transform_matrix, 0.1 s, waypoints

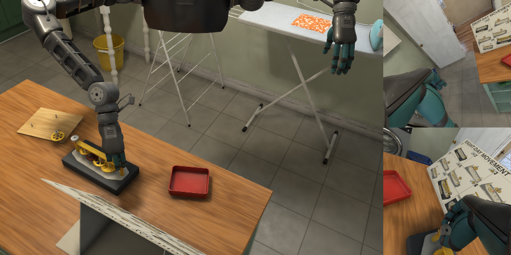R 599 -183 103, -1 -1 -100, 96 29 -1, 18, tips 15 31 124, 24 64 125, 6 64 124, -10 42 56. L 381 467 377, 0 0 -100, -100 0 0, 96, tips 15 12 123, 21 -106 124, 4 -106 125, -13 -107 122. Base. Camera 1291 45 906, -73 0 -68, -3 100 3
right matrix: -0.292 0.956 -0.006 0.599 0.956 0.292 -0.008 -0.183 -0.005 -0.008 -1.000 0.103; gripper: 0.018; thumb: 0.015 0.031 0.124; index: 0.024 0.064 0.125; middle: 0.006 0.064 0.124; ring: -0.010 0.042 0.056
left matrix: 0.000 -1.000 0.001 0.381 -1.000 0.000 0.000 0.467 0.000 -0.001 -1.000 0.377; gripper: 0.096; thumb: 0.015 0.012 0.123; index: 0.021 -0.106 0.124; middle: 0.004 -0.106 0.125; ring: -0.013 -0.107 0.122
base: 0.000 0.000 0.000

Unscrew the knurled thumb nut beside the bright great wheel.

right matrix: -0.414 0.910 -0.007 0.600 0.910 0.414 0.000 -0.182 0.003 -0.006 -1.000 0.104; gripper: 0.005; thumb: 0.015 0.030 0.124; index: 0.024 0.065 0.125; middle: 0.006 0.064 0.123
left matrix: 0.000 -1.000 0.000 0.381 -1.000 0.000 0.001 0.467 -0.001 0.000 -1.000 0.377
base: 0.000 -0.001 0.000
